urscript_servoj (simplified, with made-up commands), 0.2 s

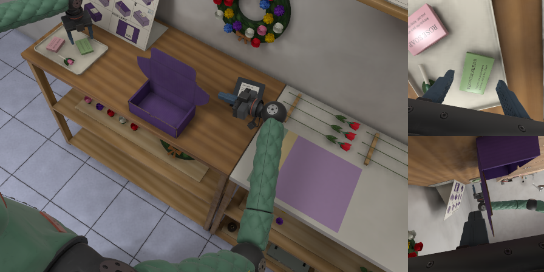R joints 34 27 -23 85 105 -75 112, 859 -136 967, 5 97 -24, -100 5 0, 0. L joints 67 53 -76 70 79 -80 73, 893 556 855, 0 0 -100, 85 -53 0, 75. Torso joints 745. Base. Camera 83 -366 1987, 49 17 -85, 47 -88 10
right: servoj([0.5892, 0.4634, -0.3957, 1.4754, 1.8389, -1.3028, 1.9563])
right: rq_move(255)
left: servoj([1.1641, 0.9256, -1.3286, 1.2132, 1.3706, -1.3924, 1.2818])
left: rq_move(81)
set_torso([0.745])
set_base([0.000, 0.000, 0.0000])

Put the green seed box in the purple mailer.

right: servoj([0.5899, 0.4629, -0.3962, 1.4741, 1.8387, -1.3030, 1.9558])
right: rq_move(245)
left: servoj([1.1493, 0.9176, -1.3279, 1.2018, 1.3654, -1.3777, 1.2790])
set_base([0.000, 0.000, -0.0001])
